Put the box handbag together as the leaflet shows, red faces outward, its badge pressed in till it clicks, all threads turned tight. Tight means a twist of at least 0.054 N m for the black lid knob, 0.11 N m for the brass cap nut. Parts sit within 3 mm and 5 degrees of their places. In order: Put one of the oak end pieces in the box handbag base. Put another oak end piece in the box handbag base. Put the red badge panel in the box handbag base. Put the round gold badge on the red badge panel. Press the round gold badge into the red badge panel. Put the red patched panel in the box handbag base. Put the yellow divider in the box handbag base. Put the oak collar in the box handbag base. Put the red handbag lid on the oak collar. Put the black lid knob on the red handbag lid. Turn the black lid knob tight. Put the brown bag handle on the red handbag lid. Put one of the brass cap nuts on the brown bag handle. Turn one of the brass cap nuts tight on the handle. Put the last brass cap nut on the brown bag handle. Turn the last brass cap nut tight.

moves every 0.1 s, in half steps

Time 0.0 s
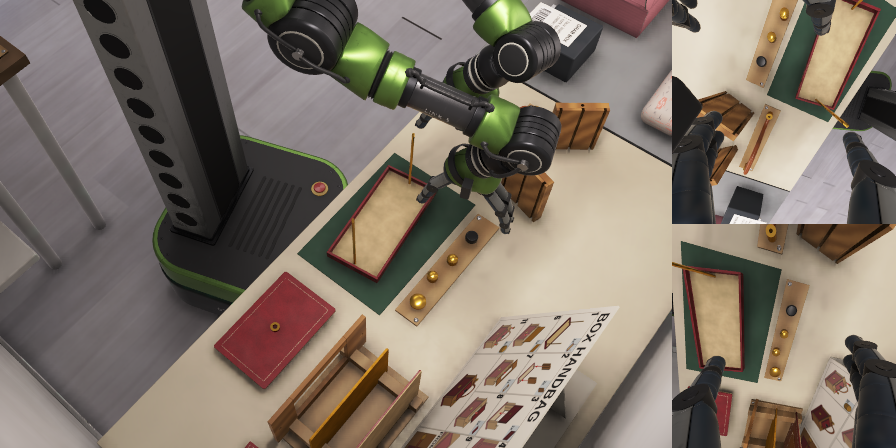C560 R541773415500600500593500464126t500425646i512574647m488574647e482687439 L542761446500600500407500536126t500575645i512426647m488426647e510668502

R497496503 L495496505
B501497498
B502488494
B505476488
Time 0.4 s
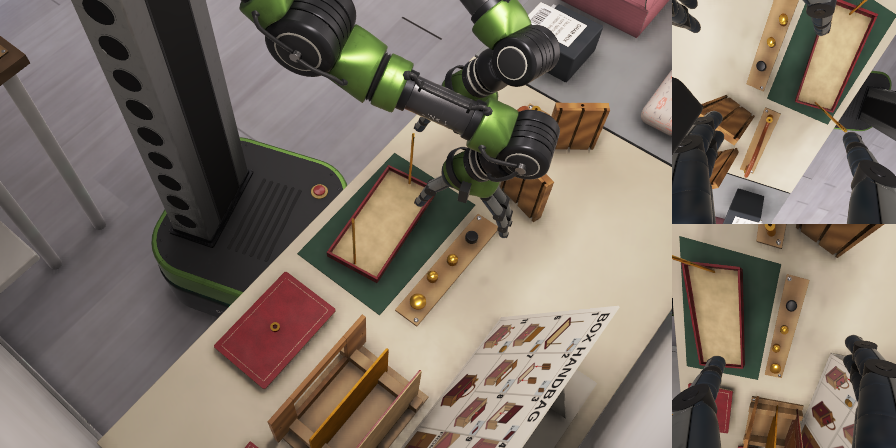C560 R540772413500600500593500463126t500425646i512574647m488574647e481687436 L541761444500600500407500537126t500575645i512426647m488426647e510667498

B507465483
B509456478
B510449474
B511444471
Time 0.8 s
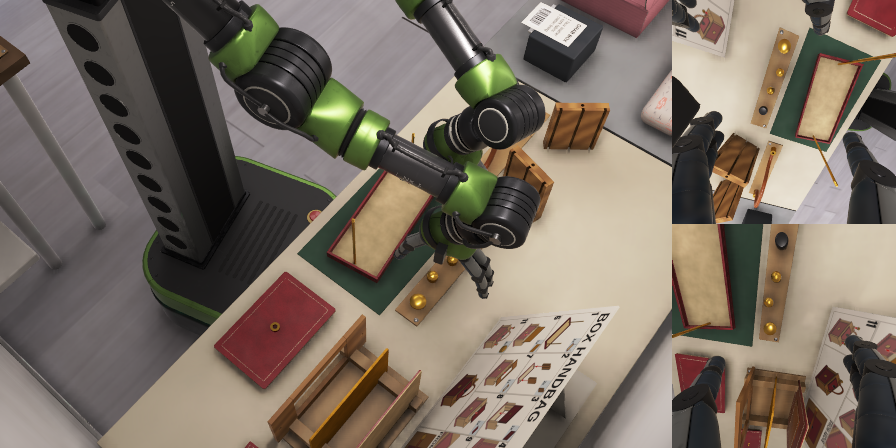C560 R528773382500600500590500456126t500425646i512574647m488574647e472686414 L531761414500600500410500544126t500575645i512426647m488426647e505666475

R497498503 B510443471
Le499506504 B510445472
B509449473
B509455476
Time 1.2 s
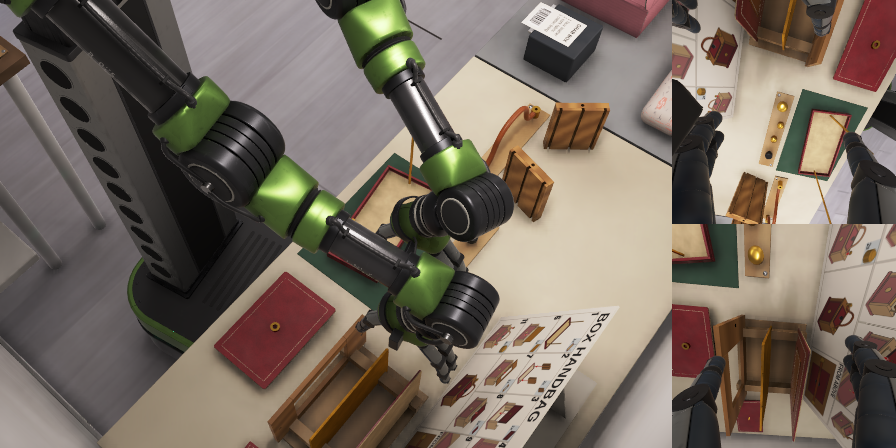C560 R511773351500600500586500449126t500425646i512574647m488574647e457687387 L516762381500600501414500551126t500575645i512426647m488426647e495667445

B507463481
L499494513 B505473486
B503485492
hold
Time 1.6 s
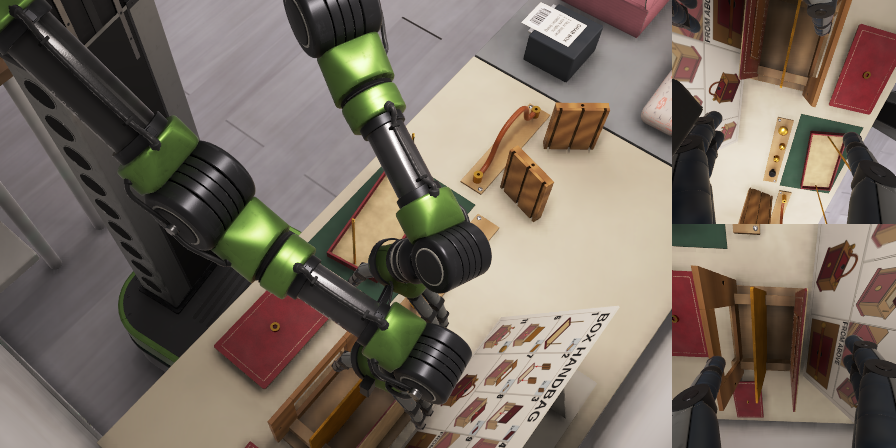C560 R503773337500600501584500446126t500425646i512574647m488574647e449687374 L510762367500600501416500554126t500575645i512426647m488426647e490668430

hold
hold
hold
hold
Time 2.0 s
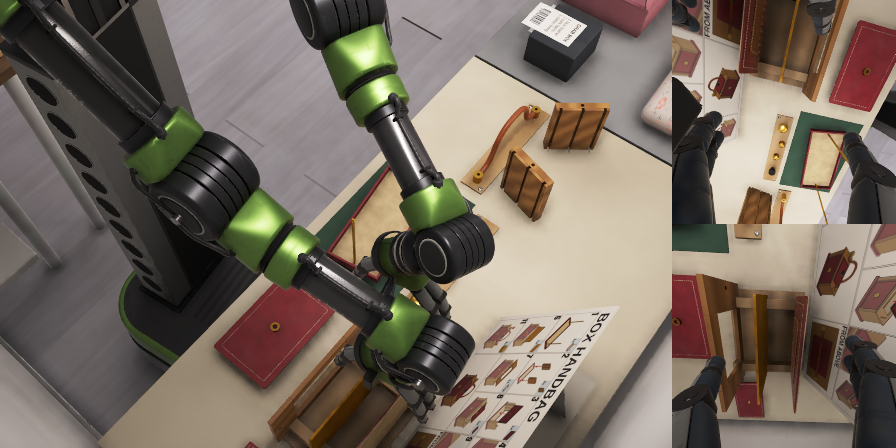C560 R504773339500600500584500446126t500425646i512574647m488574647e450687374 L511761370500600500416500554126t500575645i512426647m488426647e490668430

hold
hold
hold
hold
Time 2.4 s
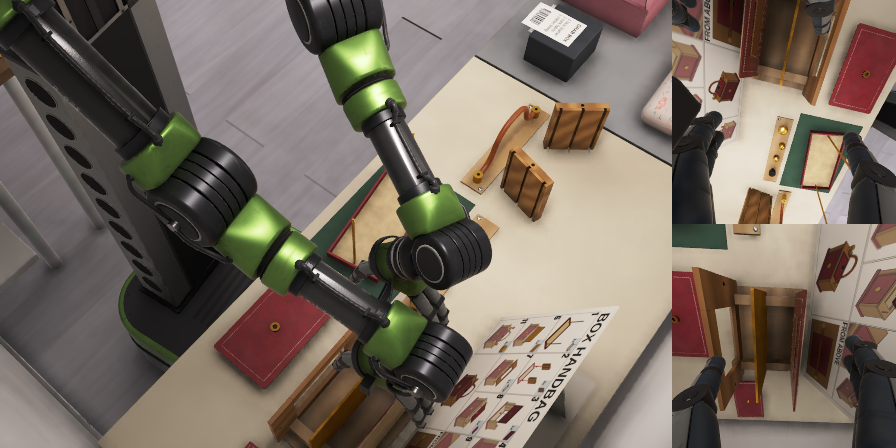C560 R503773338500600500584500446126t500425646i512574647m488574647e449687373 L510761368500600501416500554126t500575645i512426647m488426647e490668429

hold
hold
hold
hold
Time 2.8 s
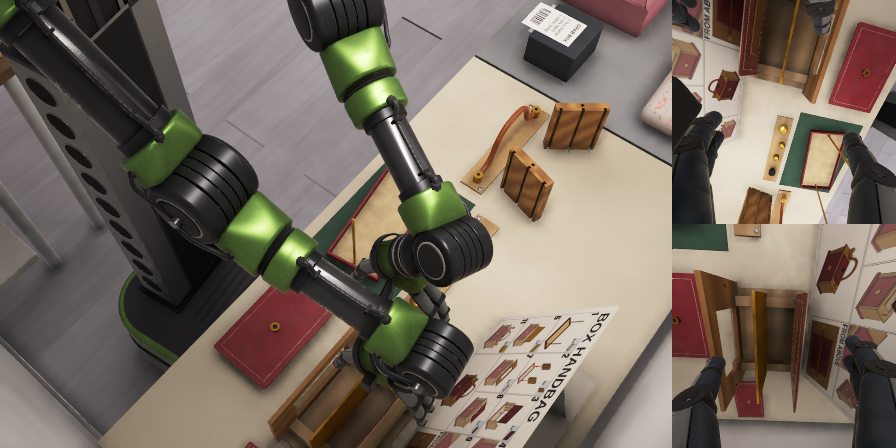C560 R503773339500600500584500446126t500425646i512574647m488574647e449687373 L510761369500600500416500554126t500575645i512426647m488426647e490668429

hold
hold
hold
hold
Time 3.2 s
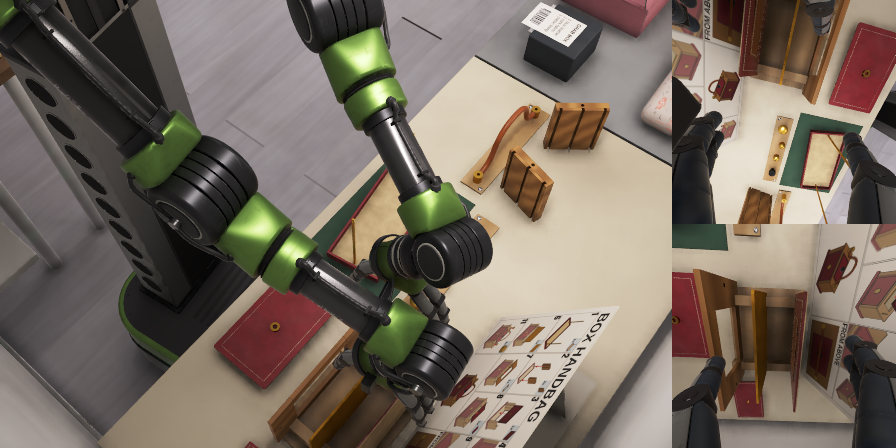C560 R503773338500600500584500446126t500425646i512574647m488574647e449687373 L510761369500600500416500554126t500575645i512426647m488426647e490668429

hold
L500498506493502498500t500496500i500504500m500504500
L499498511488506493500t500488500i500512500m500512500
L500498515483508490500t500488500i500512500m500512500
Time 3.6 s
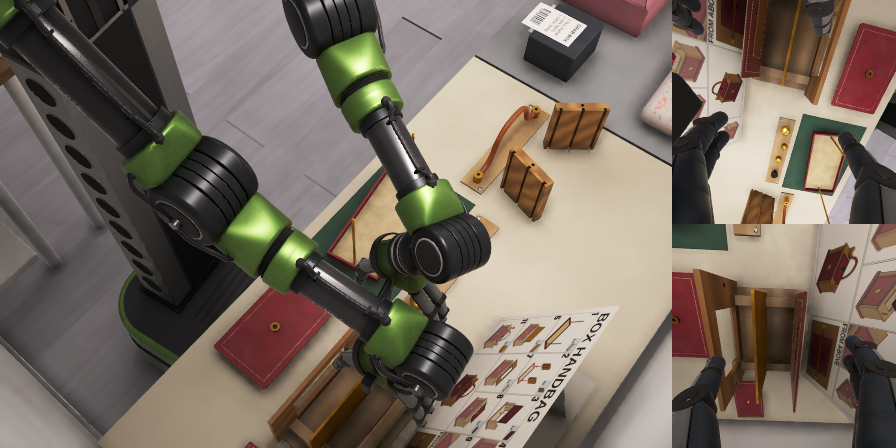C560 R503773338500600500584500446126t500425646i512574647m488574647e449687373 L510761369502600497417503556115t500567646i512435647m488435647e488674433

L498496515482508488500t500489500i500511500m500511500
L500496516475512486500t500489500i500511500m500511500
L503500518463518479500t500489500i500511500m500511500
L508502523451526472500t500489500i500511500m500511500
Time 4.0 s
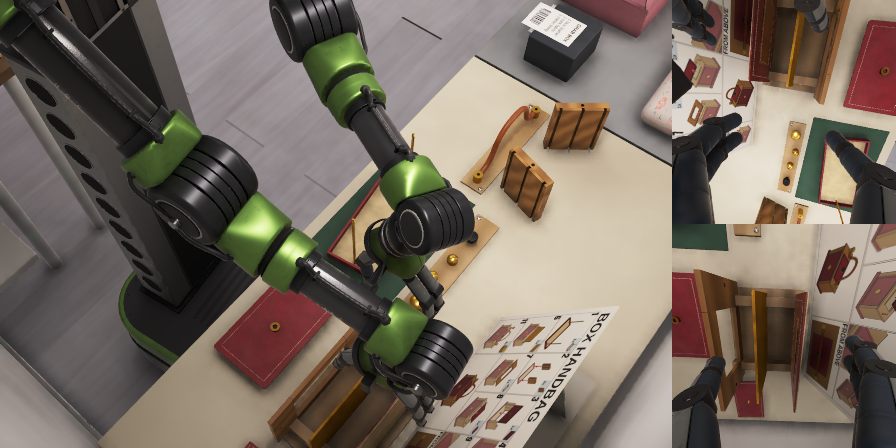C560 R503773338500600500584500446126t500425646i512574647m488574647e449687373 L511761371510598480422520560088t500553646i512448647m488448647e482690446

L515502531441534467500t500489500i500511500m500511500
L525500545439542461500t500489500i500511500m500511500
L544498567448550456500t500489500i500511500m500511500
L563500584462554453500t500489500i500512500m500512500
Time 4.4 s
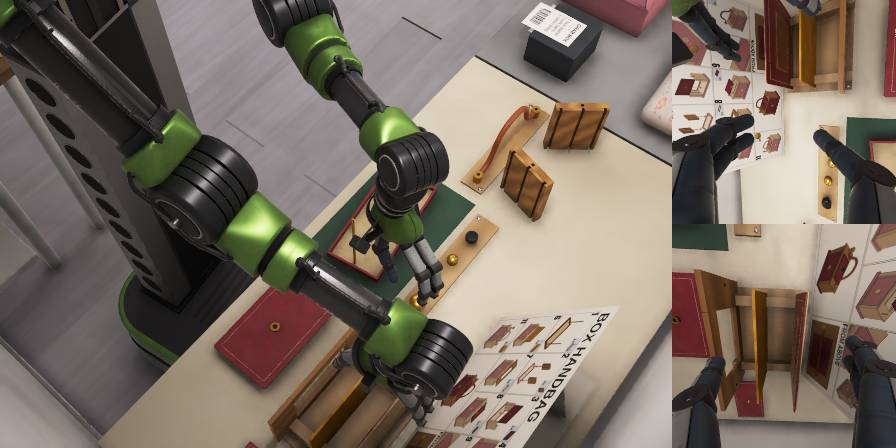C560 R503773339500600500584500446126t500425646i512574647m488574647e450687373 L516761377520583447446554564061t500540646i512461647m488461647e472706468

L579502598477554455500t500488500i500512500m500512500
R499498502 L588504606490550457500t500495499i500503499m500503499
L591504610499546461500t500486497i500511498m500511498
L591506610506542463500t500495499i500504499m500504499
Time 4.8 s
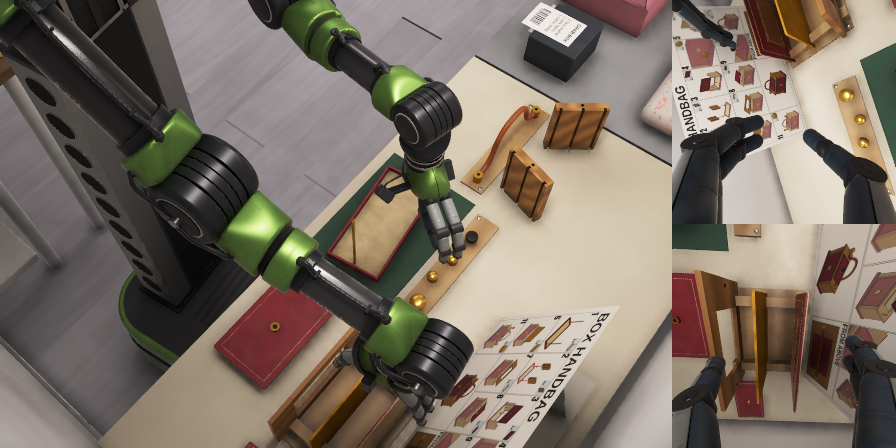C560 R503773339500600500584500446126t500425646i512574647m488574647e450687373 L531762394522574436480568571037t500527644i512472646m488472646e468711483

L591506610513540465500t500487497i500510498m500510498
L591506610518538466500t500504501i500499501m500499501
L593508609522538469500
L592510607527538472500
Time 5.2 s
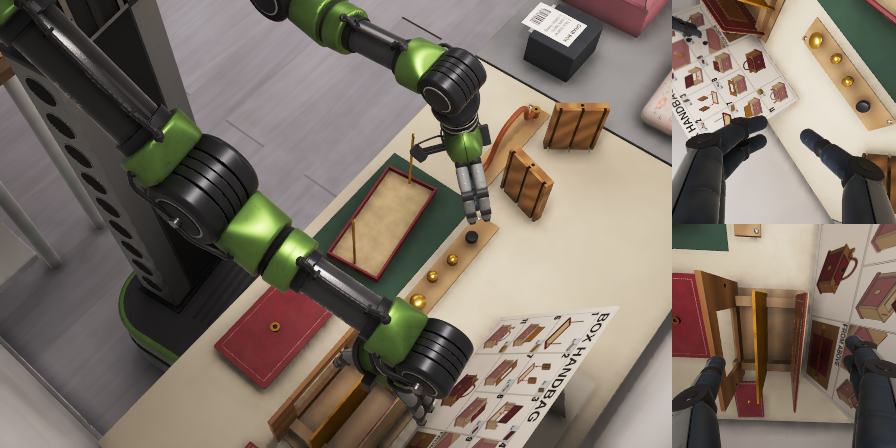C560 R503773339500600500584500446126t500425646i512574647m488574647e450687373 L546763412521576438509562578037t500528645i512473646m488473646e467712489

L594512607532540474500
L594514605537544477500i500499500m500499500
L593516603545550481500
L590518598550556486500
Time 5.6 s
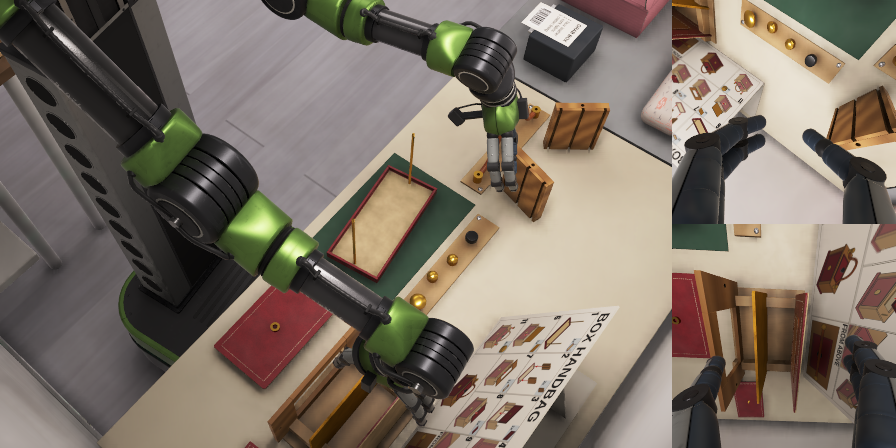C560 R503773339500600500584500446126t500425646i512574647m488574647e450687373 L561766429516585450537542583040t500529645i512472647m488472647e472711490

L578522586556562491500
L568524572557564495500
L552526554558566500500
L537526537555564505500
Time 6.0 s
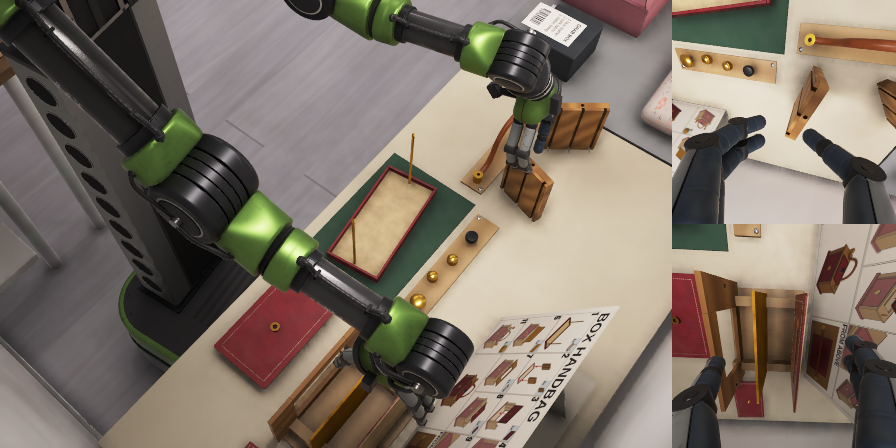C560 R503773339500600500584500446126t500425646i512574647m488574647e450687373 L572771441504597476567516573040t500529645i512472647m488472647e482708486

L525522524550558507500
L517516516539546506500
L508508508526530503500
hold
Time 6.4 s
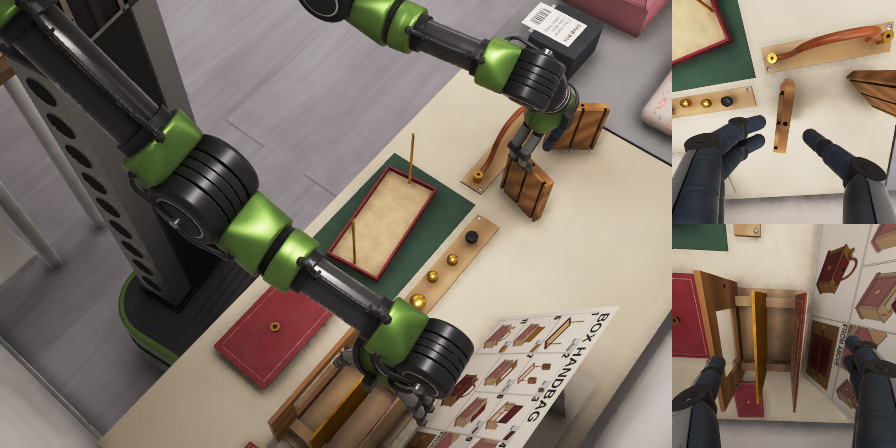C560 R503773339500600500584500446126t500425646i512574647m488574647e450687373 L575774444497600496583505556040t500529645i512472647m488472647e489705481

L499500502
hold
hold
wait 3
L497498503
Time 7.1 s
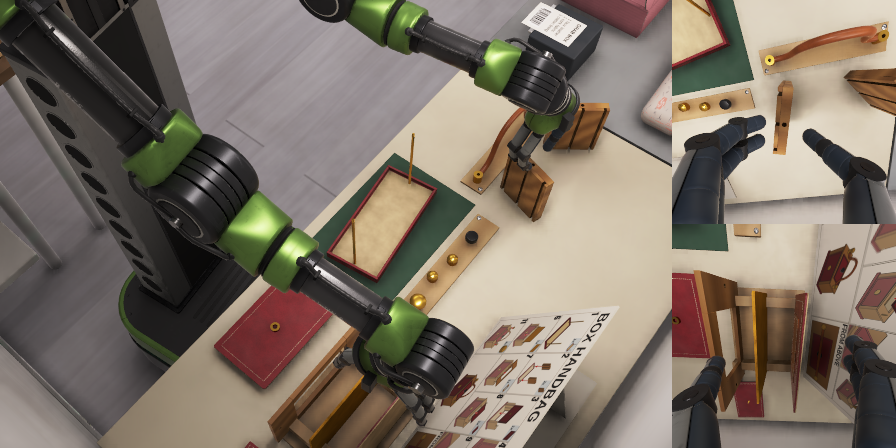C560 R503773339500600500584500446126t500425646i512574647m488574647e450687373 L575774444497600498583504555040t500529645i512472647m488472647e489704480

hold
hold
L496498501
hold
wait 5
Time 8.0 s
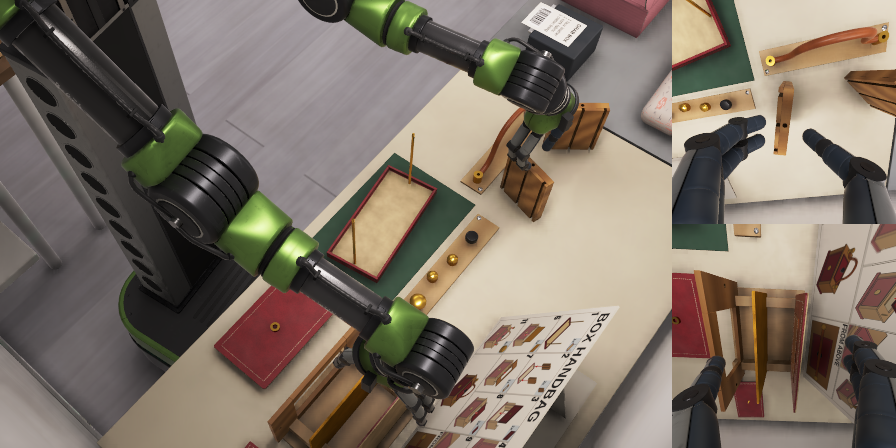C560 R503773339500600500584500446126t500425646i512574647m488574647e450687373 L575774444497600498583504555040t500529645i512472647m488472647e489705481

L499512498
L501528496
L501538496
L499538496
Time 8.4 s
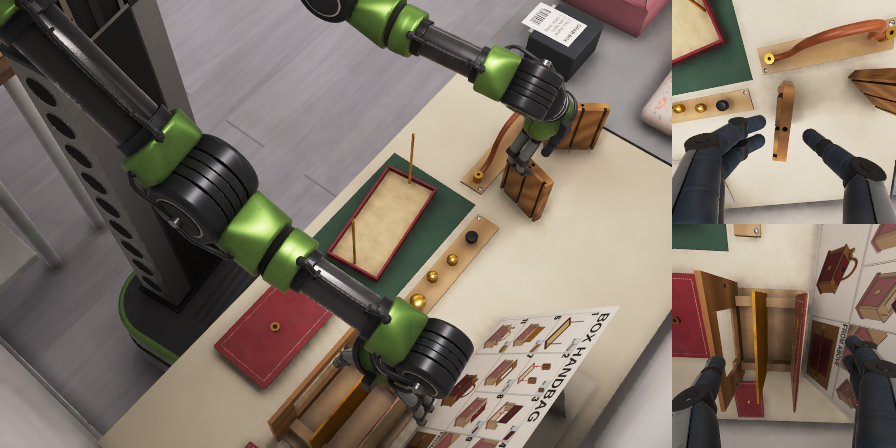C560 R503773339500600500584500446126t500425646i512574647m488574647e450687373 L575778444496600498583504555040t500529645i512472647m488472647e490704480

L498536499
L496534499500500500500
L496532501
L496530501
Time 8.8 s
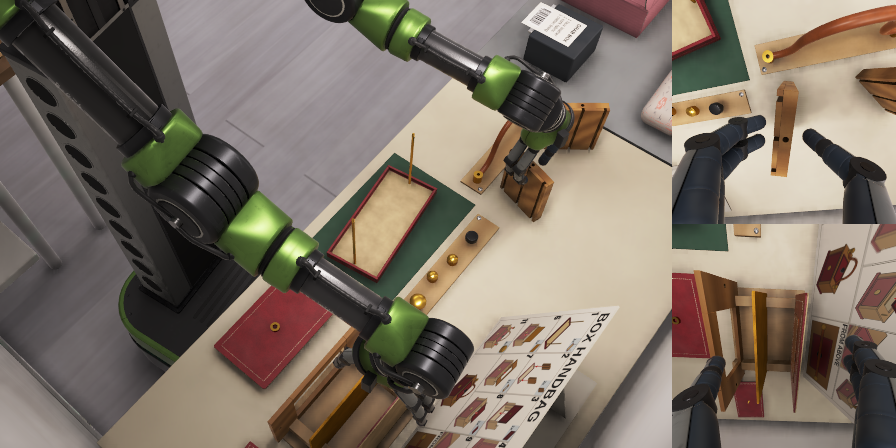C560 R503773339500600500584500446126t500425646i512574647m488574647e450687373 L575784443496600498583504555040t500529645i512472647m488472647e491703479

L496522501
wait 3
L498498501
hold
Lt500496500i500505500m500505500
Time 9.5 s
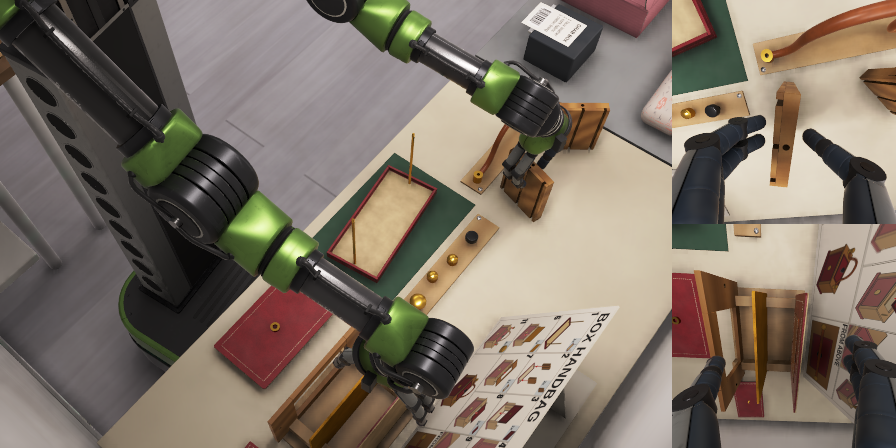C560 R503773339500600500584500446126t500425646i512574647m488574647e450687373 L575787443496600498583504555040t500529645i512472647m488472647e492702478

hold
Lt500496500i500505500m500505500
Lt500496500i500505500m500505500
Lt500496500i500505500m500505500
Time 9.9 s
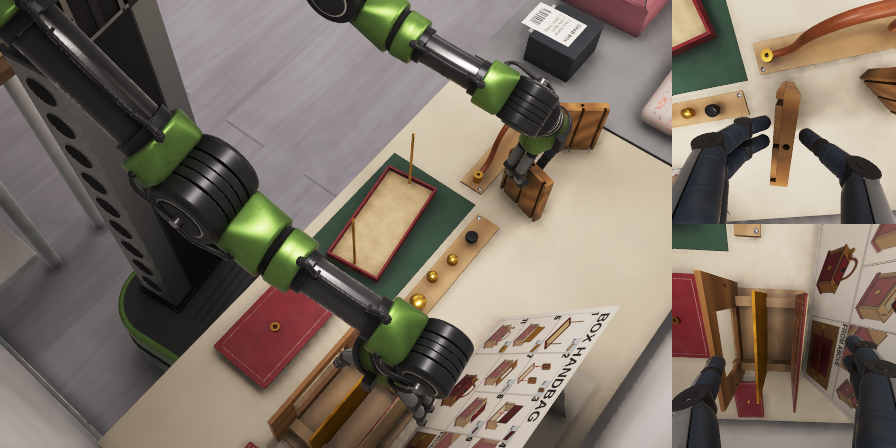C560 R503773339500600500584500446126t500425646i512574647m488574647e450687373 L575787443496600498583504555029t500524645i512478647m488478647e492702478

Lt500496500i500505500m500505500
Lt500496500i500505500m500505500
Lt500496500i500505500m500505500
Lt500496500i500505500m500505500
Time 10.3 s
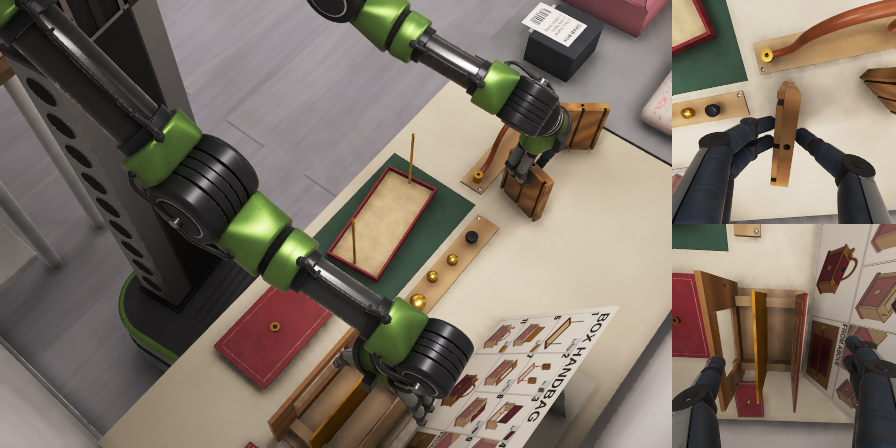C560 R503773339500600500584500446126t500425646i512574647m488574647e450687373 L575787443496600498583504555020t500520645i512483647m488483647e492702478

Lt500496500i500505500m500505500
Lt500496499i500503499m500503499
Lt500486494i500510495m500511495
Lt500477489i500518492m500518492
Lt500475487i500520491m500520491
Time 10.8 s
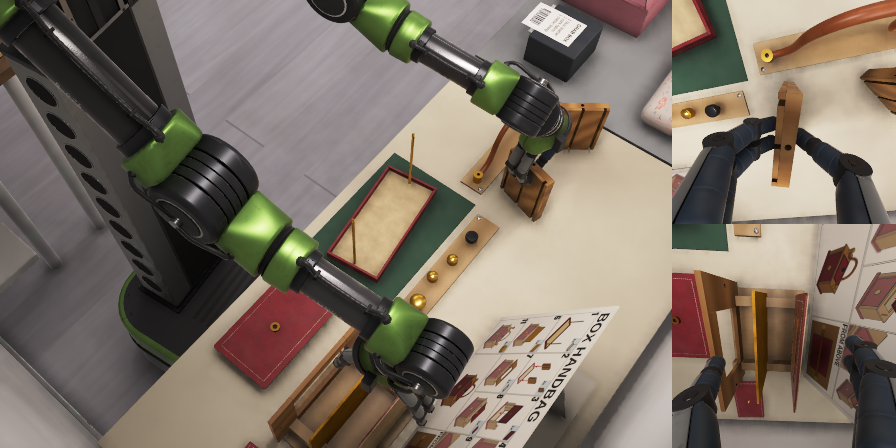C560 R503773339500600500584500446126t500425646i512574647m488574647e450687373 L575787443496600498583504555013t500517645i512486646m488486646e492702478

Li500520491m500520491
Lt500476488
Lm500521490
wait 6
L498496501
hold
hold
R514502515503512489500 L499482502
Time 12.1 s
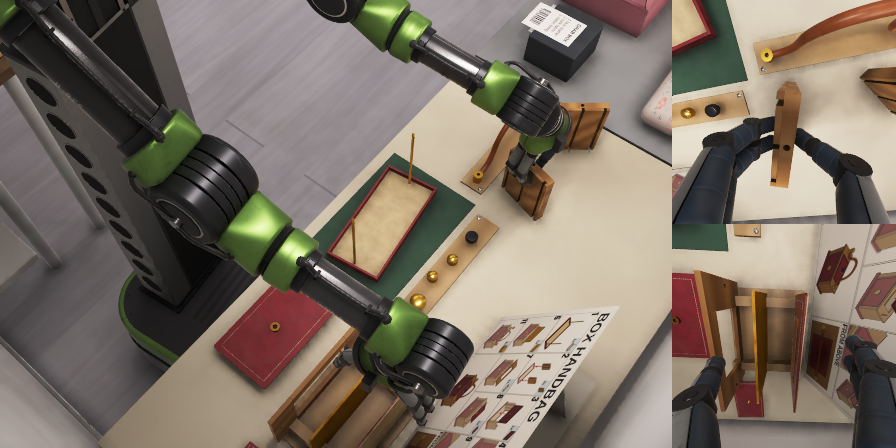C560 R503773339500600500584500446126t500425646i512574647m488574647e449687373 L575787443496600498583504555013t500516644i512486646m488486646e492702478

R533506530506524478500 L498468501498500501500
R557506548508540462500 L492454500493494498500
R574502563510554454500 L485446500484486494500
R581486567509564450500 L475446499472474489500
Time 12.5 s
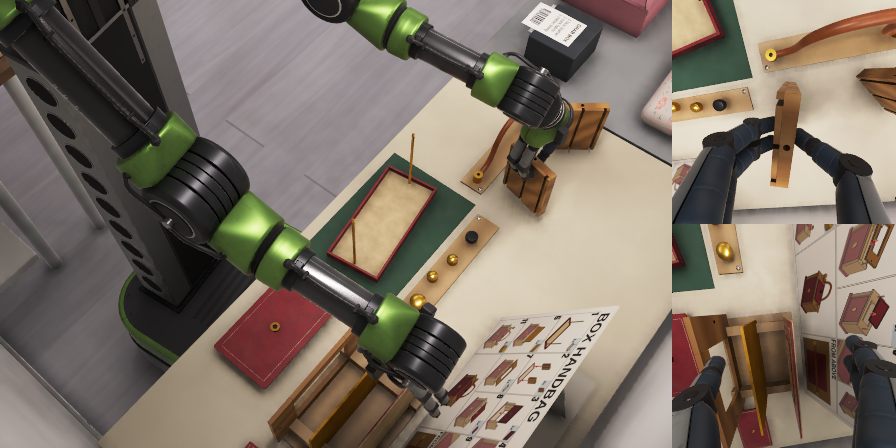C560 R512774345517599502572489431126t500425646i512574647m488574647e445692377 L574781443497600494582505557013t500516644i512486646m488486646e489704480

R577466568506572453500 L468446497462464484500
R561434562497578461500 L461448494455456481500
R542408555491580474500 L459448493451454480500
R528390542494578493500 L456448490450452483500
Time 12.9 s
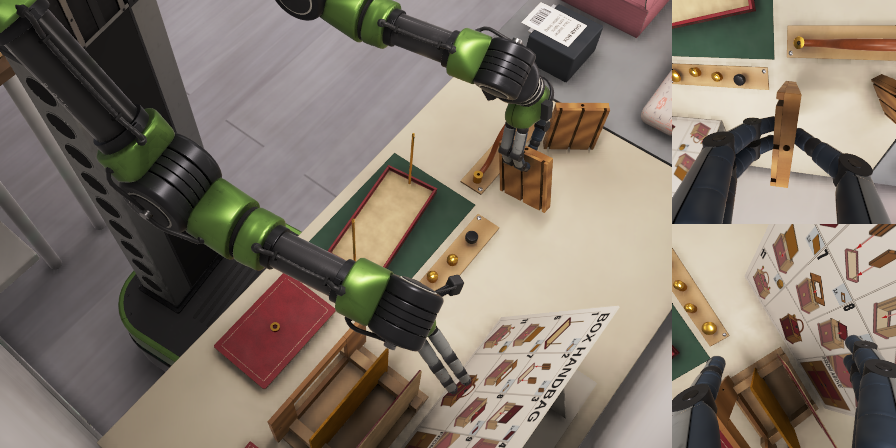C560 R524766354536593489534476409126t500425646i512574647m488574647e434702387 L569772441511596473568513572013t500516644i512486646m488486646e476710488

R525386530504574513500 L456448490448452485500
R535396515515570531500 L455450488449450489500
R548408507520568542500 L454450486448450492500
R552414502518566549500 L454450484449450496500
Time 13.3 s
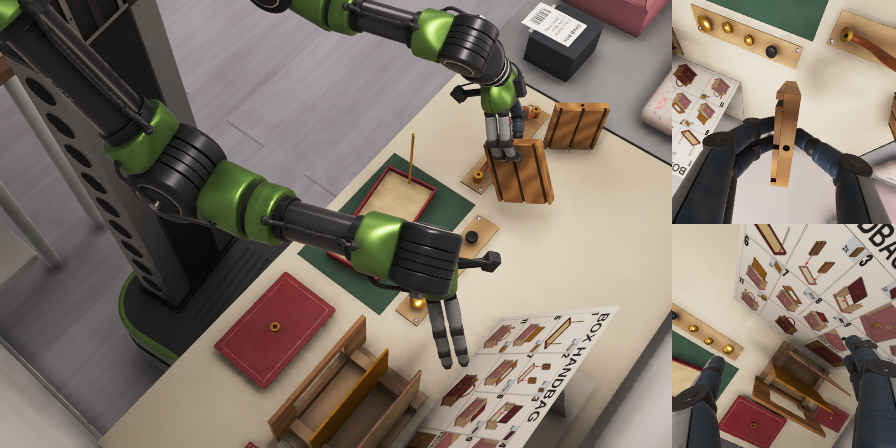C560 R529749358518597482497482402126t500425646i512574647m488574647e440699387 L562764439529583452548531582013t500516644i512486646m488486646e464713496

R551412503511564553500 L451450487448450500500
R538418504503556547500 L449450487449450504500
R527428507498546538500 L446452486448450506500
R512452505498530523500 L446454484448450508500
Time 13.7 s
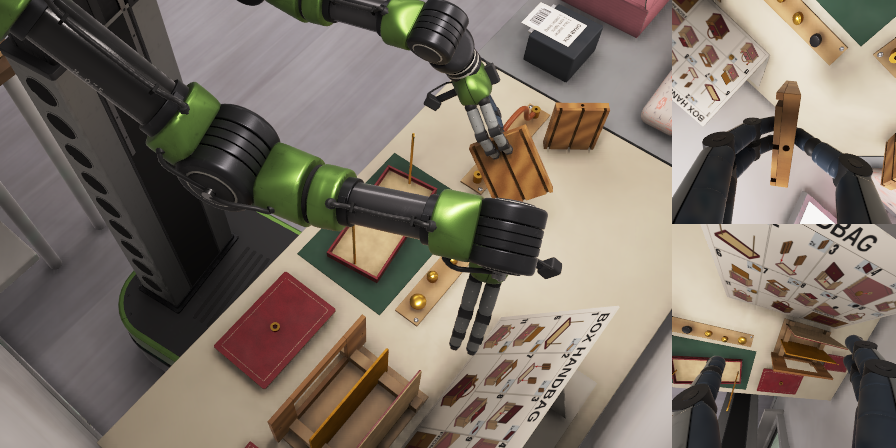C560 R536736358486598485469481407126t500425646i512574647m488574647e458684383 L555756436544568441523555580013t500516644i512486646m488486646e453714502

R505472503 L445454482449450512500
R500490500499506504500 L445456480450450516500
L445458480451452518500
L444460478453452519500
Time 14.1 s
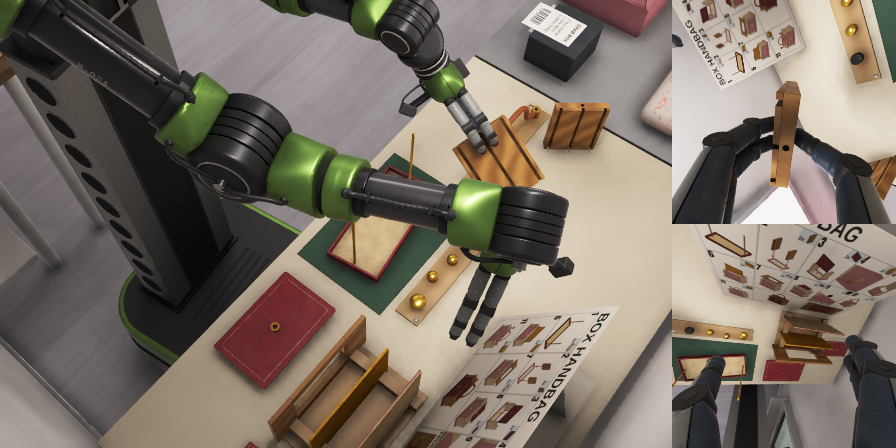C560 R537733358479597486464479409126t500425646i512574647m488574647e461680382 L547748432557554438497576564013t500516644i512486646m488486646e446713507

L445462480455452523500
R496498501 L442462479456450527500
L442464479456450529500
L442468479457452533500
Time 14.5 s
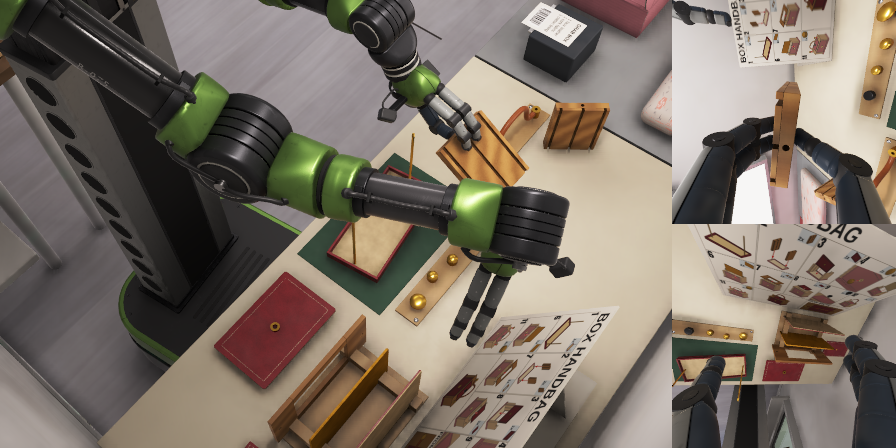C560 R537733358479597486464479409126t500425646i512574647m488574647e461680382 L538742429567548444471587539013t500516644i512486646m488486646e443713512

L442470479460452534500t500477489i500521490
L442474477463452537500
L442476477465452539500
L442480477468452542500
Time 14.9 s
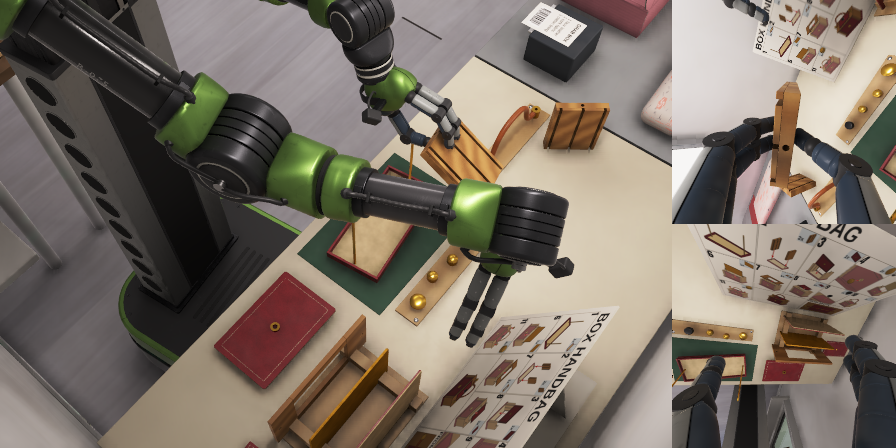C560 R536733358479597486464479409126t500425646i512574647m488574647e461680382 L529738425572550453447584508013t500516644i512486646m488486646e443712515

L442482477469452544500
L442484477474452547500
L444486476476452548500
L445488476480452549500
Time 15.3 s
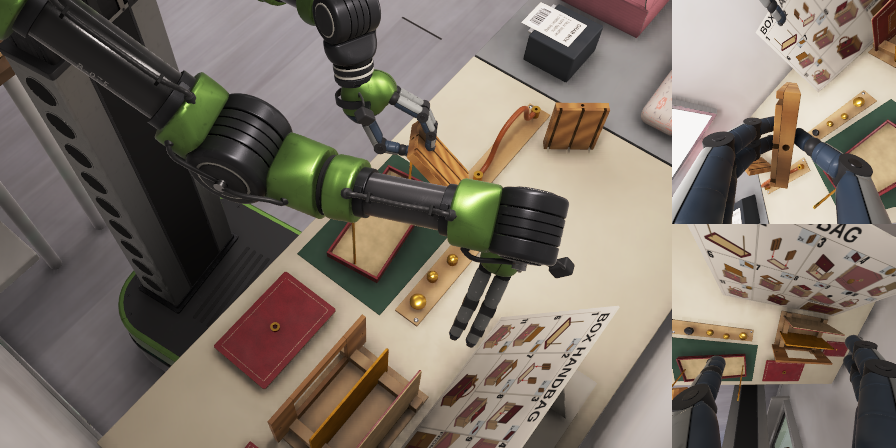C560 R536733358479597486464479409126t500425646i512574647m488574647e461680382 L520736422569562464429567478013t500516644i512486646m488486646e445713514

L446492478483452550500
L446496478487452551500
L448498479490454553500
L448502479494454554500
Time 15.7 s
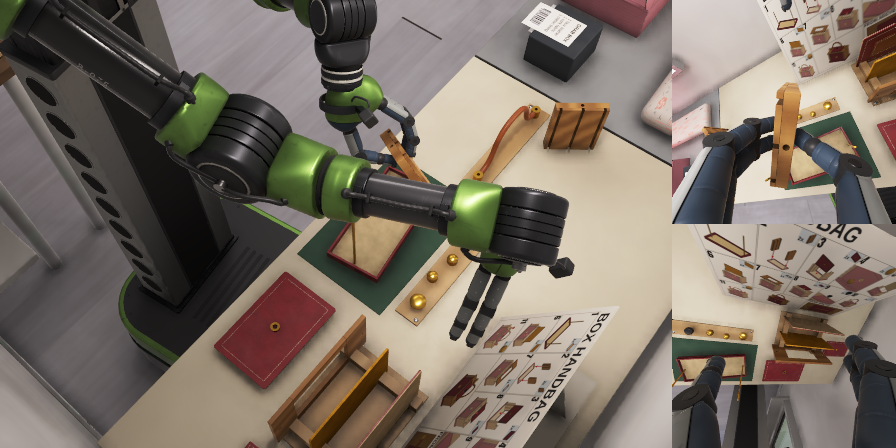C560 R537733358479597486464479409126t500425646i512574647m488574647e461680382 L512735419559576474423545456013t500516644i512486646m488486646e449714509

L450504479498454552500
L450506479502454553500
L452508478507454554500
L452512478511454555500
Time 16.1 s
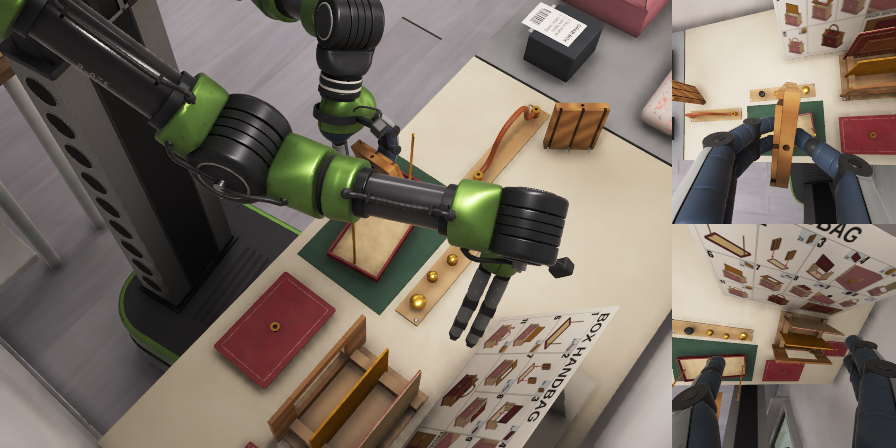C560 R536733358479597486464479409126t500425646i512574647m488574647e461680382 L503737415536593488428519433013t500516644i512486646m488486646e454714502

L455512479513456554500
L460512482514460550500
L467512484512466542500
L476508490508476529500
